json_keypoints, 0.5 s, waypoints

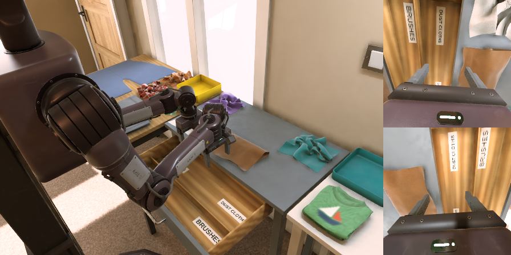R 505 -78 877, 2 0 -100, -100 1 -2, 90. L 506 82 878, 2 0 -100, 100 0 2, 90. Base. Camera -9 -681 1613, 45 67 -59, 78 -62 -10
{"right": {"points": [502.0, -78.1, 997.2, 559.8, -78.2, 878.6, 450.1, -77.6, 875.9]}, "left": {"points": [503.8, 81.5, 998.0, 561.3, 81.4, 879.2, 451.4, 81.9, 876.9]}, "base": [0.0, 0.0, 0.000]}

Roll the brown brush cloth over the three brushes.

{"right": {"points": [569.0, -78.7, 997.2, 624.8, -78.8, 877.6, 515.0, -78.4, 876.9]}, "left": {"points": [571.0, 63.3, 996.7, 625.9, 63.3, 876.6, 515.9, 63.9, 876.7]}, "base": [-0.2, 0.1, 0.000]}
